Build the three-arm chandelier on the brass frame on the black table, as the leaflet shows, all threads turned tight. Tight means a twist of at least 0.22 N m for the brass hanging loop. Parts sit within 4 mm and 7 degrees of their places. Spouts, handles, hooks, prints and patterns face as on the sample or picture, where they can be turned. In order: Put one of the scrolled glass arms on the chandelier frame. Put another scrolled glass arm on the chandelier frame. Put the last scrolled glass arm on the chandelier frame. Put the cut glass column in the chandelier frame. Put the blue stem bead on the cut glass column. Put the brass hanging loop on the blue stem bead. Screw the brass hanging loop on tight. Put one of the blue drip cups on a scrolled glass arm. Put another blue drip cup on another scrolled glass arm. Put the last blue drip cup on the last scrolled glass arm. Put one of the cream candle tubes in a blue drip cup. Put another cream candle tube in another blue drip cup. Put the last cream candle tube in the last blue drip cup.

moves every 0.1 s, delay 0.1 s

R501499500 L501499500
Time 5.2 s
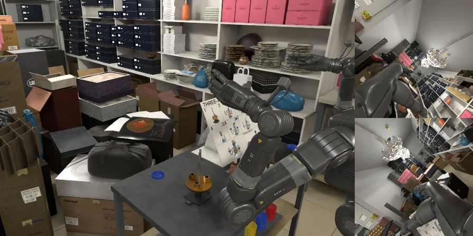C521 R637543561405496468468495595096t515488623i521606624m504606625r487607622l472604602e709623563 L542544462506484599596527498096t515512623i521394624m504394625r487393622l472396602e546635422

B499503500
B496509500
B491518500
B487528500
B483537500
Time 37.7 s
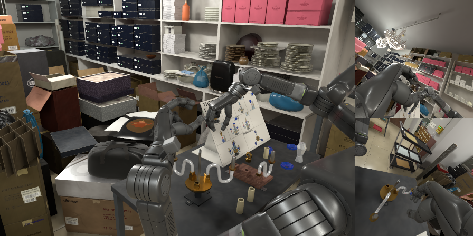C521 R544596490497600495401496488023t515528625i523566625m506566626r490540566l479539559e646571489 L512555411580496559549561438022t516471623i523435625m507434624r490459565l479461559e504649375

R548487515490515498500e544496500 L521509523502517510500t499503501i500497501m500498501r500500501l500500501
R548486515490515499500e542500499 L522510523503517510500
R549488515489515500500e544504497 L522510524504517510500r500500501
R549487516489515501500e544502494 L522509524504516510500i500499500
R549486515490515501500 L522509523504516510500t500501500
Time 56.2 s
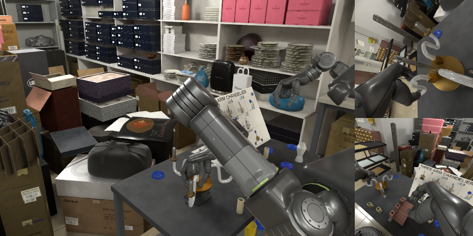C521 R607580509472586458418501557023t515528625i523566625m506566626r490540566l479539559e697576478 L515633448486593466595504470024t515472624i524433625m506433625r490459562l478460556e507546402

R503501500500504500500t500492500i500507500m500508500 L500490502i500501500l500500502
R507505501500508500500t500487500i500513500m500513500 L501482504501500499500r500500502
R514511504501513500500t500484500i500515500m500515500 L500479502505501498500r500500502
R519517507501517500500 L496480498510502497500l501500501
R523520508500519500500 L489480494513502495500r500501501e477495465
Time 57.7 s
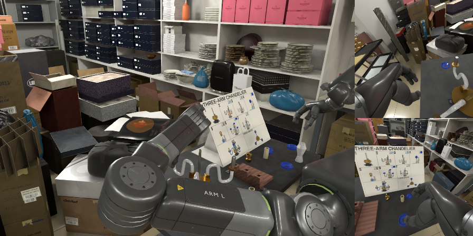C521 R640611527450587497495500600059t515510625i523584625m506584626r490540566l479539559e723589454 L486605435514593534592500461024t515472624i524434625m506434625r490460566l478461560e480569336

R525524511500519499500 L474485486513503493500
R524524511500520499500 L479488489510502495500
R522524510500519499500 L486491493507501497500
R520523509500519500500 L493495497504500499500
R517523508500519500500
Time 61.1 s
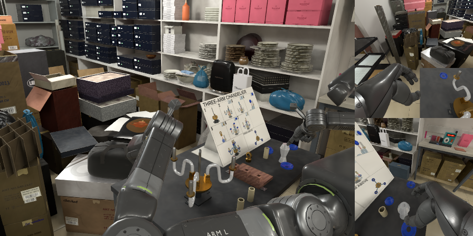C521 R634632531466588534571500570059t515510625i523584625m506584626r490540566l479539559e707588473 L479600432521586546591500458024t515472624i524434625m506434625r490460566l478461560e482581324

hold
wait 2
R498506502
R495513504
R493517506
R493518507
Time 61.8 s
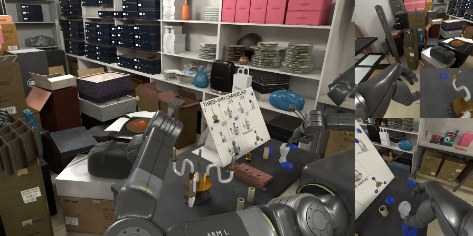C521 R632636533466588534571500571059t515510625i523584625m506584626r490540566l479539559e705589474 L479600432521586546591500458024t515472624i524434625m506434625r490460566l478461560e482581324

R494517507
R495514506t500504500i500497500m500497500
R496509503t500506500i500495500m500495500
R498506502m500495500
R499503501t500504500i500495500m500494500
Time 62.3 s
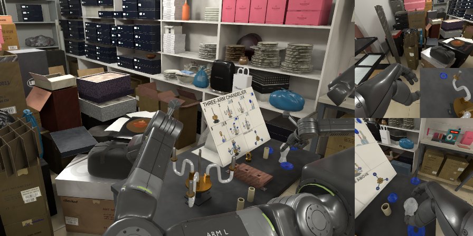C521 R629643536466588534571500571052t515514625i523580625m506580626r490540566l479539559e701591477 L479600432521586546591500458024t515472624i524434625m506434625r490460566l478461560e482581324

R499501500t500504500i500495500m500494500
Rt500504500i500495500m500494500
Rt500504500i500495500m500494500
R501499500t500504500i500495500m500494500
Rt500505500i500495500m500494500
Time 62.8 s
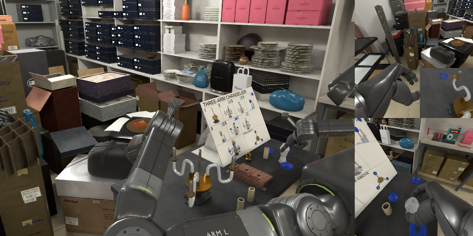C521 R629644536466588534571500571038t515519625i523573626m506571626r490540566l479539559e701591477 L479600432521586546591500458024t515472624i524434625m506434625r490460566l478461560e482581324

Rt500501500i500499500m500499500
Rt500507498i500498499m500498498
Rt501512498i500496499m500496498r500500497l500501498
Rt501515497i499493499m500493498l501500497
Ri499493499r500500497l501500497
Ri499492499m500492498r500500497l501500497
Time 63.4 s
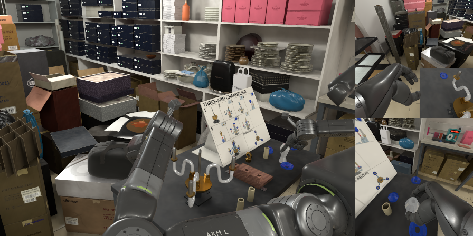C521 R629644536466588534571500571034t515521624i524571626m507570626r490540563l479539557e701591477 L479600432521586546591500458024t515472624i524434625m506434625r490460566l478461560e482581324

Rr500500497
Rr500500497l500500498
R500497499i499493498r500500497l500500498
R498489497
R493480495501499500500
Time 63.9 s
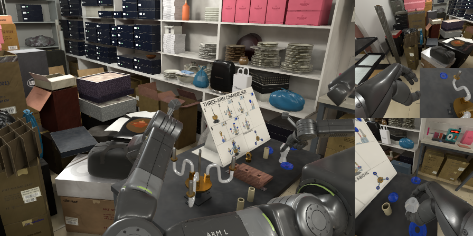C521 R629642536466588534571500570034t515521624i524571625m507569626r490540558l479539553e701591477 L479600432521586546591500458024t515472624i524434625m506434625r490460566l478461560e482581324

R482474488501497501500r500501498l500501499e493490505
R472471481500495500500e487488509
R464471476500492500500e482488511
R461473475500491500500r499501499l500501499e477490513
R460475474500490500500e475489513
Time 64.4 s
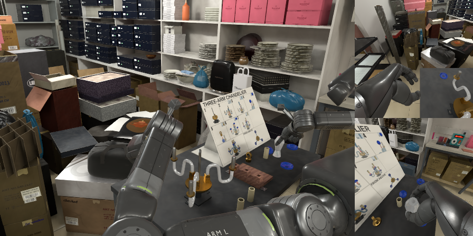C521 R613629526462587531563500578034t515521624i524571625m507569626r490541557l479540552e693586482 L479600432521586546591500458024t515472624i524434625m506434625r490460566l478461560e482581324

R460476474500490500500e475488512
R460476474500489500500r500502499l500501499
R459478473500489500500
R459479473500489500500
R459477474500489501500e467485508
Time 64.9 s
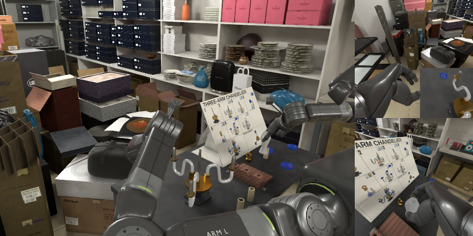C521 R592617512457587524547499588034t515521624i524571625m507569626r490543556l478542550e678580488 L479600432521586546591500458024t515472624i524434625m506434625r490460566l478461560e482581324

R459477474499489501500e467482506
R460477474500489500500
R460477474500489500500
R461477473500489501500
R460478474500489501500e466485499
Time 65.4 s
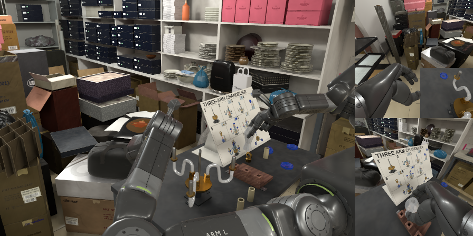C521 R569606498453587514529500596034t515521624i524571625m507569626r490543556l478542550e659572490 L478600432521586546591500458024t515472624i524434625m506434625r490460566l478461560e482581324

R460477474500489500500
R460477474500489500500
R460478473500489501500
R460478473500489501500
R460478474500489501500e465487490
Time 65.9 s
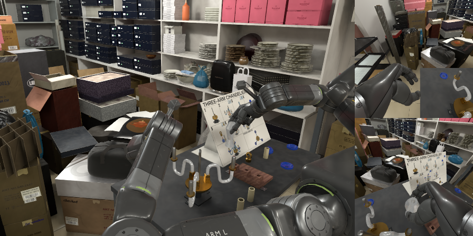C521 R547595483452587505509500600034t515521624i524571625m507569626r490543556l478542550e640566487 L479600432521586546591500458024t515472624i524434625m506434625r490460566l478461560e482581324

R460480474500490501500e464486486
R459482473500490501500e464488485
R460487474500490500500
R465492477500492500500
R475499483500495501500
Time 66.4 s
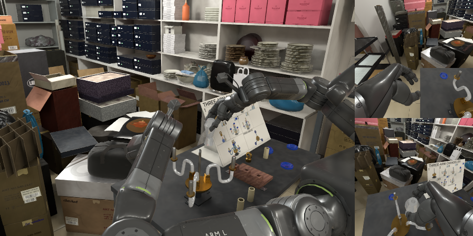C521 R526588469452588496492500600034t515521624i524571625m507569626r490543556l478542550e622561479 L478600432521586546591500458024t515472624i524434625m506434625r490460566l478461560e482581324

R485503489
R494502495500499501500t502514497m499493497
R499500498
hold
hold
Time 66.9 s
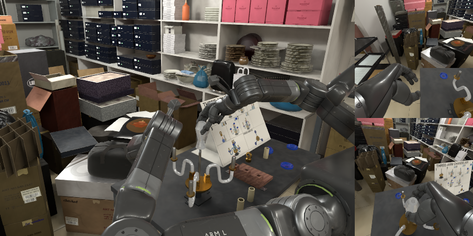C521 R521589466451587495489500599034t516521624i524571625m506569625r490543556l478542550e618562478 L479600432521586546591500458024t515472624i524434625m506434625r490460566l478461560e482581324

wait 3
R503498500
hold
R503498499
hold
hold
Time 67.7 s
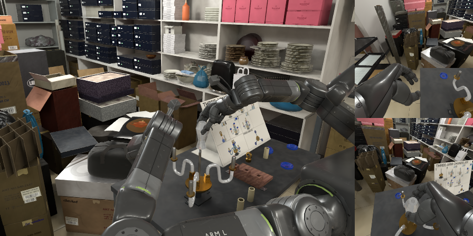C521 R521589466451587495489500599034t516521624i524571625m506569625r490543556l478542550e618562478 L479600432521586546591500458024t515472624i524434625m506434625r490460566l478461560e482581324

R500500500502500500500
R499501499503500500500
R500502499503500500500t500514497
R501503500
R502504500
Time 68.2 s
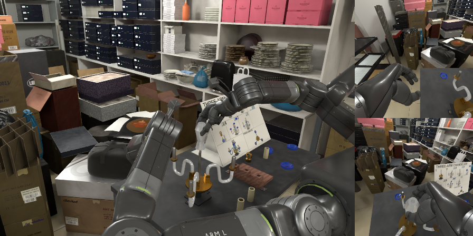C521 R521591466451587498489496599034t515521624i524571625m506569625r490543556l478542550e617562477 L478600432521586546591500458024t515472624i524434625m506434625r490460566l478461560e482581324

R502506500
R502513500e501504502
R502521500
R502528500
R501531499
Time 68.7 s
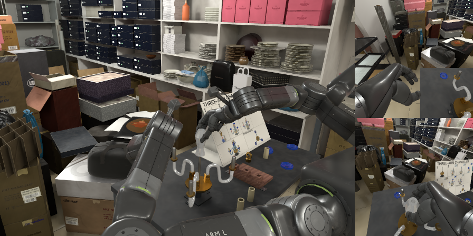C521 R521601467451587498489497599034t515521624i524571625m506569625r490543556l478542550e617566479 L479600432521586546591500458024t515472624i524434625m506434625r490460566l478461560e482581324

R501533499
R502532499e498514503
R502531500
R502531500
R502530499
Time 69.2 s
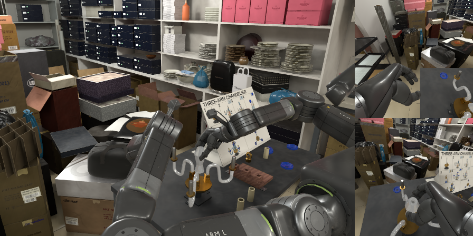C521 R521619466451587498489497599034t515521624i524571625m506569625r490543556l478542550e616575481 L479600432521586546591500458024t515472624i524434625m506434625r490460566l478461560e482581324

R501527499
R501520500
R502511500
R502503500
hold
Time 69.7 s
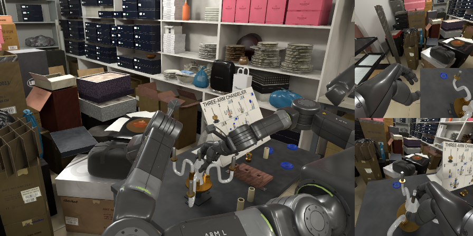C521 R521627467451587498489497599034t515521624i524571625m506569625r490543556l478542550e616581482 L479600432521586546591500458024t515472624i524434625m506434625r490460566l478461560e482581324

hold
R501500499t500507499i500497499m500497499
Rt501500500i500500501m500499500e499497499
Rt500499500i500501500m500501500
R502499500t500498500i500501500m500502500
Rt500498500i500502500m500502500
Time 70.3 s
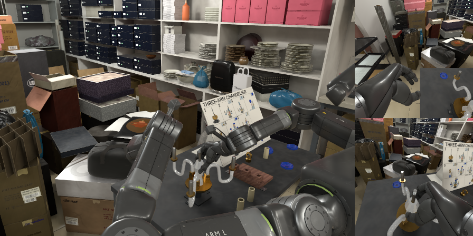C521 R521627466451587498489497599038t516519624i524572626m506571625r490543556l478542550e616580481 L479600432521586546591500458024t515472624i524434625m506434625r490460566l478461560e482581324

Rt500497500i500503500m500503500
Rt500496500i500505500m500507500r500498504l500499503
hold
Rt500498500r500498507l501498506
R502497500l501499503
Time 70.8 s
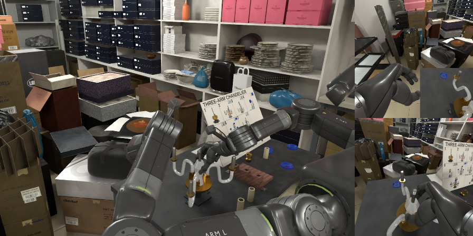C521 R521627466451587498489497599048t515515624i524578626m506578625r490541561l478540555e616580481 L479600432521586546591500458024t515472624i524434625m506434625r490460566l478461560e482581324

R506490500t500501500l501498503
R512482501r500500502l501499503
R521478509r500500502
R529480519r500500502l500500502e532489512
R537484528499501500500r500500502e541493514
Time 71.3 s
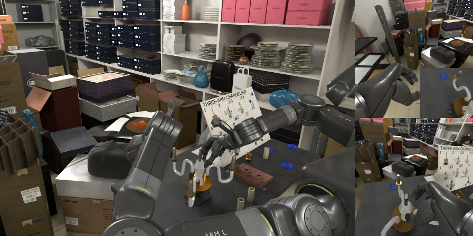C521 R529620471451587498489497599048t515516624i524578626m506578625r490540565l479539559e624576485 L479600432521586546591500458024t515472624i524434625m506434625r490460566l478461560e482581324

R541489533t500497500i500503500m500502500e548496514
R544494536499501501500t500495500i500505500m500504500e552501512
R544496536500501501500e554503509
R544498536500502500500e552504505
R544500536e553506502
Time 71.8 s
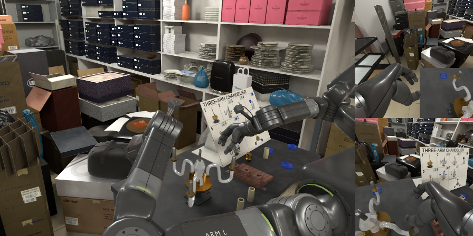C521 R550617489450587498492497600056t515511624i524582626m506582625r490540566l479539559e652576491 L479600432521586546591500458024t515472624i524434625m506434625r490460566l478461560e482581324

R543503536499501500500e550507498
R543504537499502501500e549509495
R543506537e548509492
R543508536
R543509536500502500500
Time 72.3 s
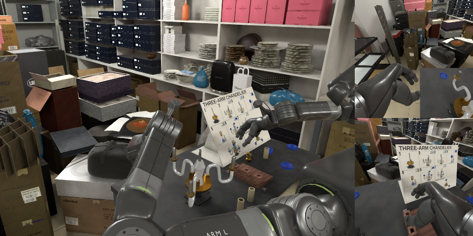C521 R572620509450586498494499600056t515511624i524583626m506582625r490540566l479539559e678581488 L479600432521586546591500458024t515472624i524434625m506434625r490460566l478461560e482581324

R543509536
R543511536500502501500
R542513535e531508485
R542516535499501501500e528506485
R541516535499502501500e524505486
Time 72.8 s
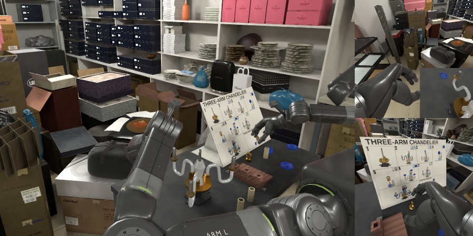C521 R594627528449586499496499600056t515511624i524583626m506582625r490540566l479539559e696586480 L479600432521586546591500458024t515472624i524434625m506434625r490460566l478461560e482581324

R541517535
R541518534
R540519534500501500500
R539521533500502500500
R537521531
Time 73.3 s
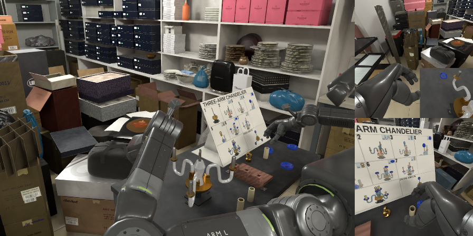C521 R615637547448586499499500600056t515511624i524583626m506582625r490540566l479539559e704590475 L479600432521586546591500458024t515472624i524434625m506434625r490460566l478461560e482581324

R533520527500501501500
R524517520e500502500
R515512512500501500500
R507505506
hold
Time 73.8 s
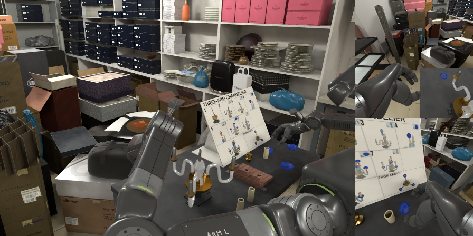C521 R626645556448585499500501600056t515511624i524583626m506582625r490540566l479539559e704592475 L479600432521586546591500458024t515472624i524434625m506434625r490460566l478461560e482581324

hold
hold
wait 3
R499499499
hold
R499499499
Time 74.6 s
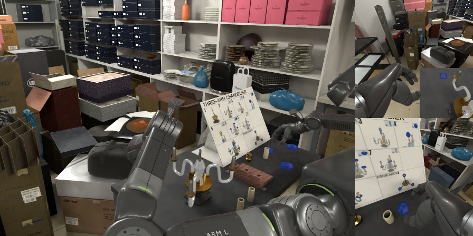C521 R626645556448585500500501600056t515511624i524583626m506582625r490540566l479539559e704592475 L479600432521586546591500458024t515472624i524434625m506434625r490460566l478461560e482581324

hold
hold
R496505499501500500500
R492511499
R490516499
R489518500
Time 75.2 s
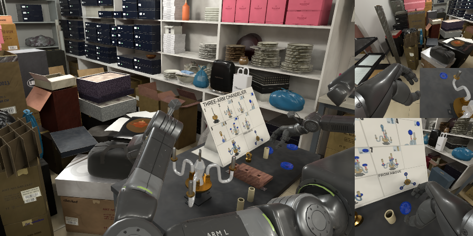C521 R622651556448585500500500600056t515511624i524583626m506582625r490540566l479539559e702593476 L479600432521586546591500458024t515472624i524434625m506434625r490460566l478461560e482581324

R490516500
R492513499t500504500i500497500m500497500
R495508499t500506500i500495500m500495500
R496506499i500495500m500495500
Rt500505500i500495500m500495500
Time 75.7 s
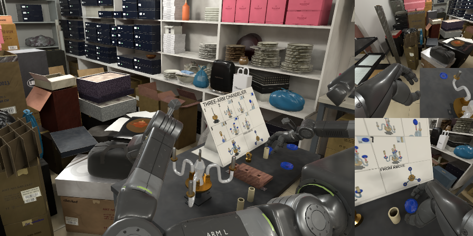C521 R619656556448585500500500600047t515516624i524578626m506578625r490540566l479539559e699595478 L479600432521586546591500458024t515472624i524434625m506434625r490460566l478461560e482581324

R499501499t500504500i500494500m500495500
Rt500504500i500494500m500495500
Rt499504500i500494500m500495500
Rt499504500i500494500m500495500
Rt500499500i500494500m501500500
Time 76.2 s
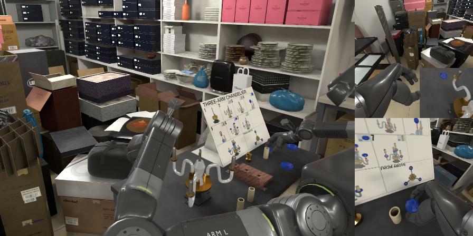C521 R618657556448585500500500600035t515520625i524570626m506571626r490540566l479539559e698596479 L479600432521586546591500458024t515472624i524434625m506434625r490460566l478461560e482581324

Rt500501500i500499500m500499500
Rt501508499i499498499m500497499r500500499
Rt501514497i499496498m500494498r500500497l501500498
Rt501512498
Ri499494499m500494498r500500497l501501497
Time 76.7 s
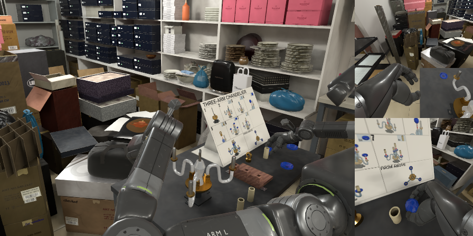C521 R618657556448585500500500600033t515522624i524569625m506571625r490540564l479539558e699596479 L479600432521586546591500458024t515472624i524434625m506434625r490460566l478461560e482581324

Ri499493499r500500497
Rt500511498r500500497l500500497
Rt500512498r500500497l500500498
R500497500r500500497l500500498
R500488499m500494498l500501498
